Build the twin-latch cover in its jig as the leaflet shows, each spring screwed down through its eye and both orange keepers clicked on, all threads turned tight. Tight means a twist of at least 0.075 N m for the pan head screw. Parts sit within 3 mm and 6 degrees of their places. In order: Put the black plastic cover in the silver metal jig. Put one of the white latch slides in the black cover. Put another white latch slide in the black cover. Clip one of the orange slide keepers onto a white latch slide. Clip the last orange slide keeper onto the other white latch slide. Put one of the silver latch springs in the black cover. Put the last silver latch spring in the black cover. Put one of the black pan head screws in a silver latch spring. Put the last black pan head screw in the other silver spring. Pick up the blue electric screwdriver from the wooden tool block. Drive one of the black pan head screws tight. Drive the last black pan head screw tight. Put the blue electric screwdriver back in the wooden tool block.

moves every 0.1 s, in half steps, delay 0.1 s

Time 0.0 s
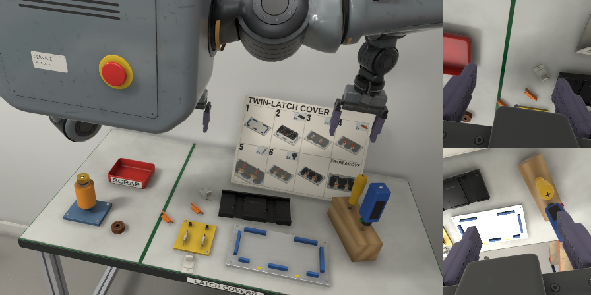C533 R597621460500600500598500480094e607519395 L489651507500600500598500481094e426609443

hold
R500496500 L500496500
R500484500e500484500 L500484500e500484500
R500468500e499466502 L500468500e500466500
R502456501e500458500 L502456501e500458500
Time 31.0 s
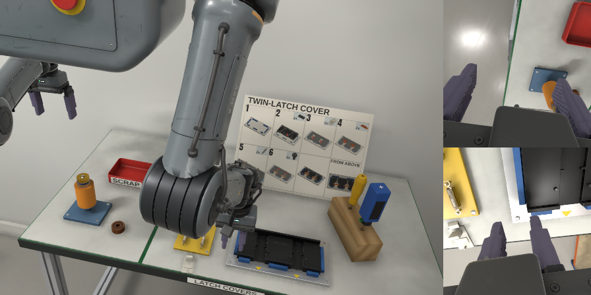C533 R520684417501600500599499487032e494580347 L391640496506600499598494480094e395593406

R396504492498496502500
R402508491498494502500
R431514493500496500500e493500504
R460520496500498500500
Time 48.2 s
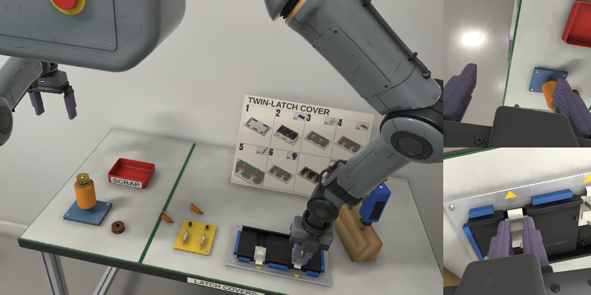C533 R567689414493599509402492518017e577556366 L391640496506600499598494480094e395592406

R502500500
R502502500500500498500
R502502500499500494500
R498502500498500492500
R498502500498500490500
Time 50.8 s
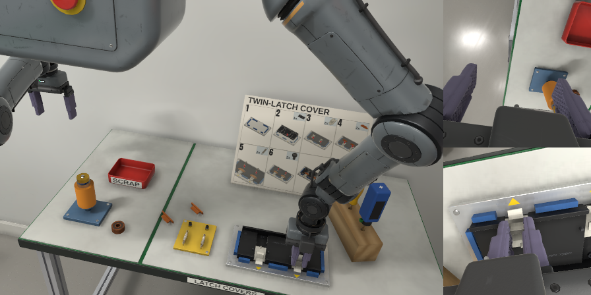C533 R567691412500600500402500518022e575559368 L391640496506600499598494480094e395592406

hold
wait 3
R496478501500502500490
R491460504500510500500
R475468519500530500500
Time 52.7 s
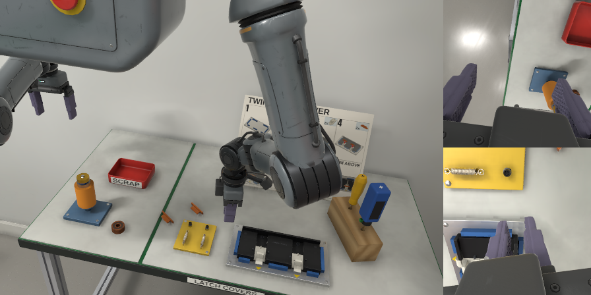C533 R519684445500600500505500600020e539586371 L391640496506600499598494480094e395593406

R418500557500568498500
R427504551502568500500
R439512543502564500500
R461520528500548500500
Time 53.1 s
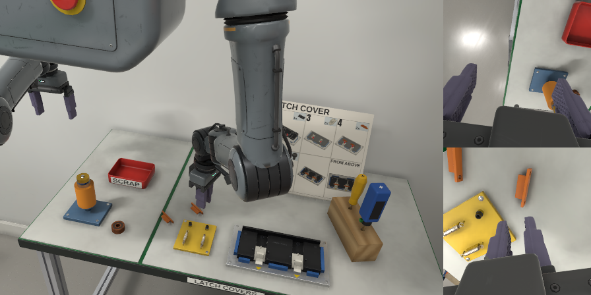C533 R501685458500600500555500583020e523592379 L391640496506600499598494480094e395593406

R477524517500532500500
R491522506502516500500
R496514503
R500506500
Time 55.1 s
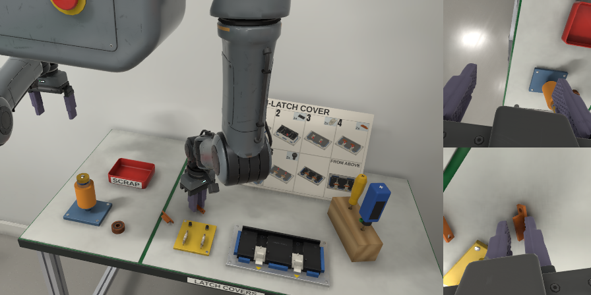C533 R498696464500600500576500566020e517593390 L391640496506600499598494480094e395593406

R510504508
R510504508
hold
hold
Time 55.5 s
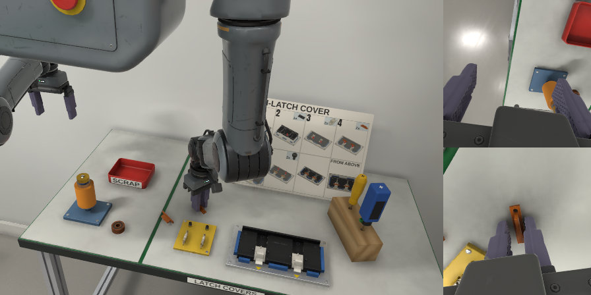C533 R500697466500600500576500565020e517593392 L391640496506600499598494480094e395593406

hold
R500502500500500500480
R500504502
hold
hold
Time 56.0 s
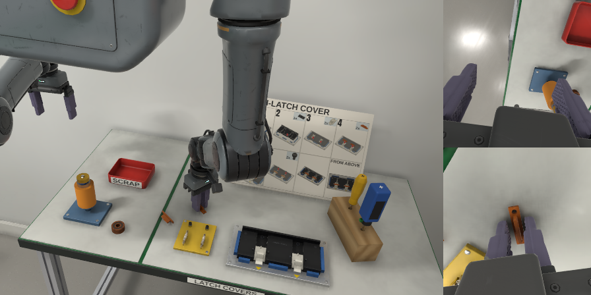C533 R500697466500600500576500565020e517593393 L391640496506600499598494480094e395593406

hold
hold
hold
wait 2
R500480500500496500500
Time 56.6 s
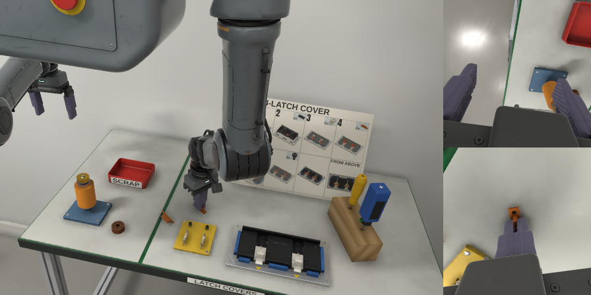C533 R500697466500600500576500566003e517593393 L391640496506600499598494480094e395593406

R503458495500490500500
R518440480500480500500
R535436462500472500500
R554458444500470500500
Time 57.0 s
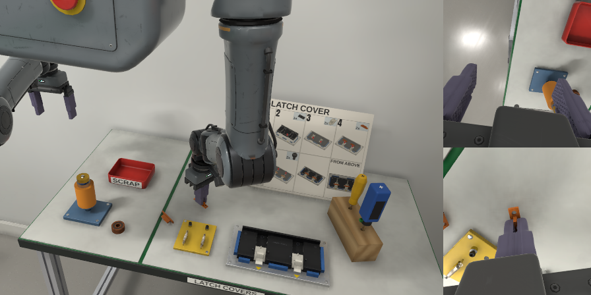C533 R502689465500600500570500572003e520592386 L391640496506600499598494480094e395593406

R566484432500472500500
R569496427500474500500e527482433
R569500427498474500500
R569500427498476500500
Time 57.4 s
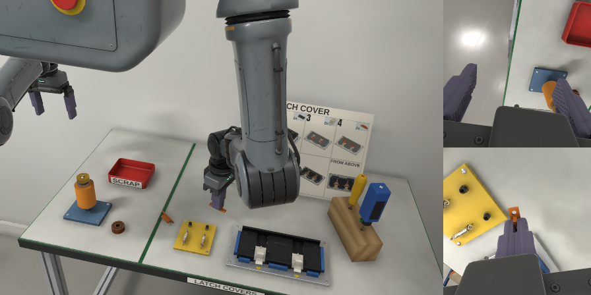C533 R513683453500600500555500584003e527589371 L391640496506600499598494480094e395592406

R571500429500476500500
R571500427500474500500
R567500429500474500500
R566504432500476500500
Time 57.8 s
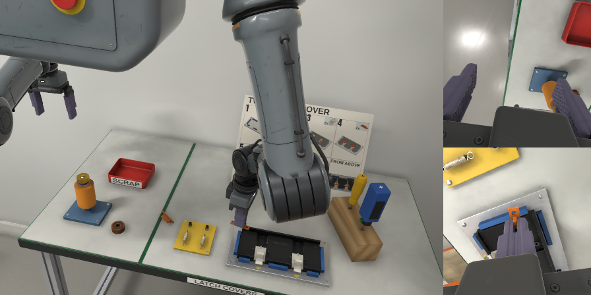C533 R529683436500600500538500593003e536583359 L391640496506600499598494480094e395592406

R559510439500478500500
R537518462500484500500
R513526485
R500522498
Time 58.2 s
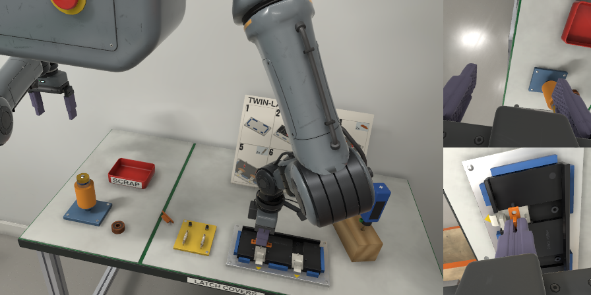C533 R543685422500600500520500598003e545576353 L392641496506600499598494480094e395592406

R500512500
hold
hold
hold
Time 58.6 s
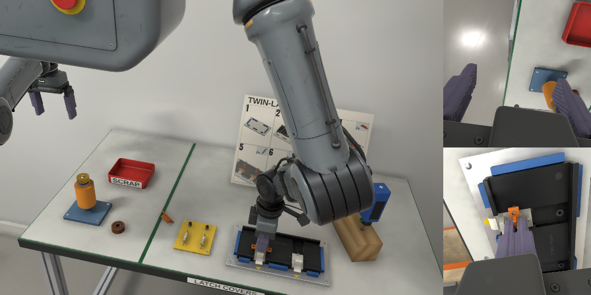C533 R543688421500600500519500598003e545577354 L391640496506600499598494480094e395592406

R500504500
R500508502
R498508502
R498506502
R500506500
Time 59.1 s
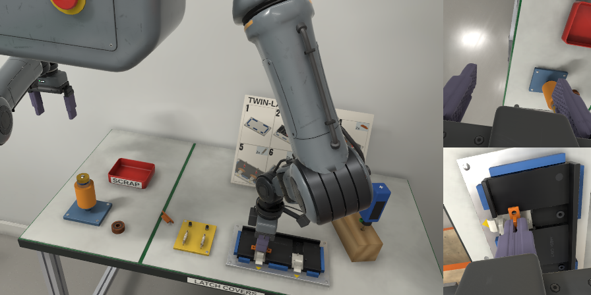C533 R543690422500600500519500598003e545578355 L391640496506600499598494480094e395592406

R500506500
R500508500
R500512500
R500512500
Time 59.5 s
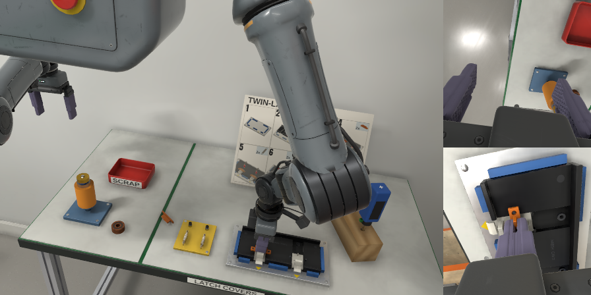C533 R543691422500600500519500598003e545578356 L391640496506600499598494480094e395592406

R500518500
R500520500
R500520500
hold
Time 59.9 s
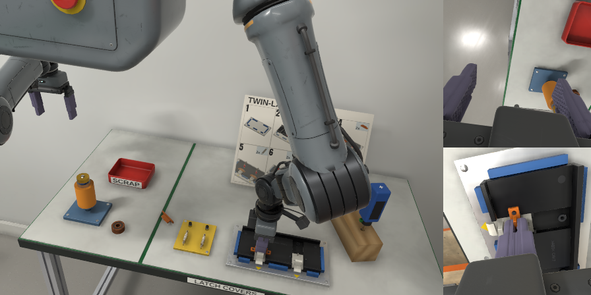C533 R543692422500600500519500598003e545578356 L391641496506600499598494480094e395592406

hold
R500512500
R500504500
R500500500
R500496500
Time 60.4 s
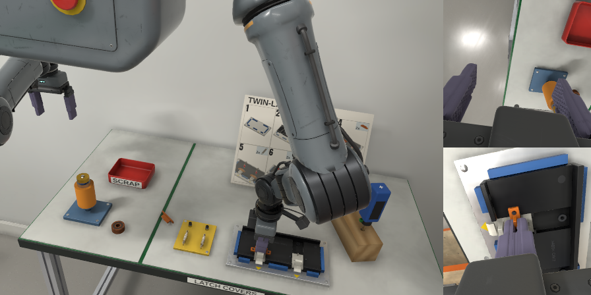C533 R543692422500600500519500598003e545578356 L391641496506600499598494480094e395593406

R500494500
hold
R500498500
R500498500
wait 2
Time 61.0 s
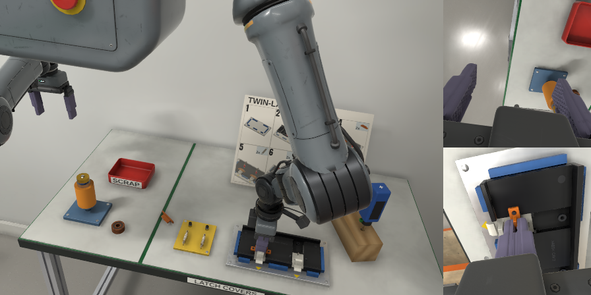C533 R543691422500600500519500598003e545578355 L391640496506600499598494480094e395592406

R500502500
R500504500
R500504502
hold
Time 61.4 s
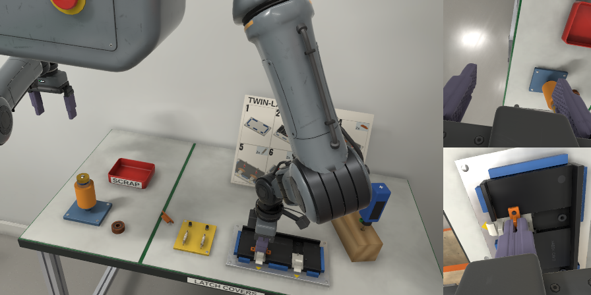C533 R543691422500600500519500598003e545578356 L391640496506600499598494480094e395592406

hold
R500500500
hold
hold
R500500500500500500510
R500500500500500500506
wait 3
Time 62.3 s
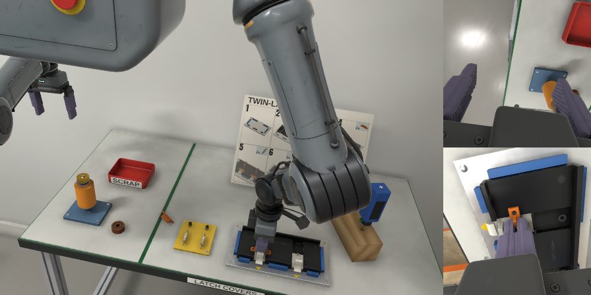C533 R543692422500600500519500598004e545578356 L391640496506600499598494480094e395592406

hold
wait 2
R500480500500500500512e496496489
R495462503500502500500e492494479
R464466513500512500500
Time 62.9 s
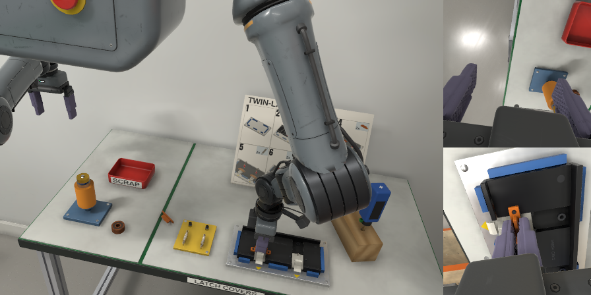C533 R543690422500600500519500598008e545578355 L391640496506600499598494480094e395592406

R430478528500520500500
R412490538500524500500
R412496540500524500500
R412500538500522500500
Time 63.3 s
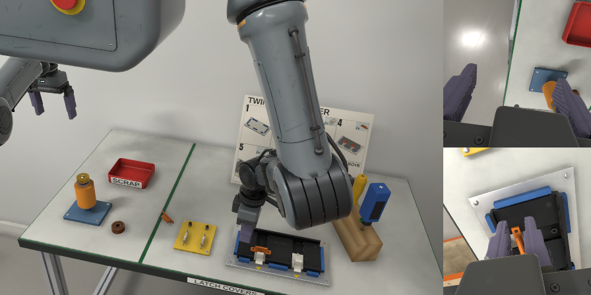C533 R530684427500600500532500595020e538580354 L391640496506600499598494480094e395592406

R410500538500520500500
R409500536500522500500
R411500536500522500500
R411500536500522500500
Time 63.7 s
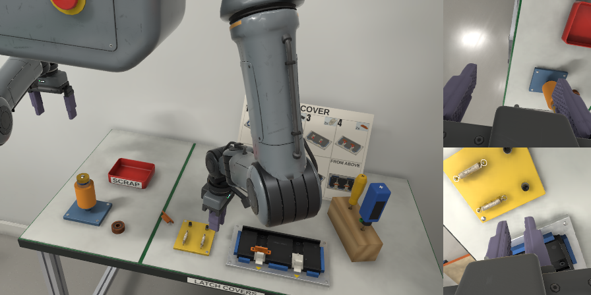C533 R510684436500600500548500588020e529585360 L391640496506600499598494480094e395592406

R410500538500522500500
R410500538500522500500
R412500538500522500500
R417506535500522500500
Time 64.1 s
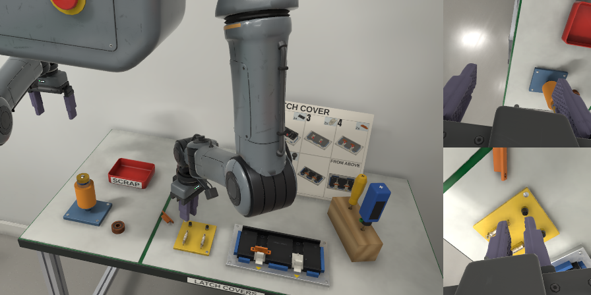C533 R493684443500600500561500580020e522590369 L391640496506600499598494480094e395592406

R425514531500522500500
R449522520500516500500
R477524509500510500500
R494518501
